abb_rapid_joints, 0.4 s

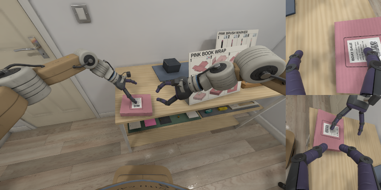R joints 86 44 -70 120 -58 -4 152, 425 -77 147, 30 69 -66, 90 3 44, 24, tips 0 -20 146, 0 20 146. L joints 88 18 -83 61 -59 18 136, 537 46 60, 12 -64 -76, -99 -4 -12, 126, tips 0 74 146, 0 -75 146. Torso joints 401. Base. Head 0 46. Camera 113 -1 471, 69 0 -72, 0 -100 0
T_ROB_R: MoveAbsJ [86.2,44.4,-69.9,120.4,-57.5,-4.3,152.1], vmax, fine, tool0;
T_ROB_R: g_MoveTo 23.8;
T_ROB_R: Set_thumb [0.0,-20.5,145.9];
T_ROB_R: Set_index [0.0,19.9,146.1];
T_ROB_L: MoveAbsJ [88.2,17.9,-83.0,60.7,-59.2,17.5,135.5], vmax, fine, tool0;
T_ROB_L: g_MoveTo 126.1;
T_ROB_L: Set_thumb [0.0,74.2,145.8];
T_ROB_L: Set_index [0.0,-75.5,145.8];
Set_torso [401.2];
Set_base [0.0,0.0,0.0];
Set_head [-0.1,45.9];

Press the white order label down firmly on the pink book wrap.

T_ROB_R: MoveAbsJ [86.2,44.4,-69.8,120.5,-57.5,-4.3,152.2], vmax, fine, tool0;
T_ROB_R: g_MoveTo 23.9;
T_ROB_R: Set_thumb [0.0,-21.2,145.7];
T_ROB_R: Set_index [0.0,20.0,146.0];
T_ROB_L: MoveAbsJ [88.3,20.0,-80.3,68.6,-60.5,13.3,139.1], vmax, fine, tool0;
T_ROB_L: Set_thumb [0.0,75.7,145.6];
T_ROB_L: Set_index [0.0,-76.4,145.2];
Set_base [0.0,0.1,0.0];
Set_head [0.1,45.9];
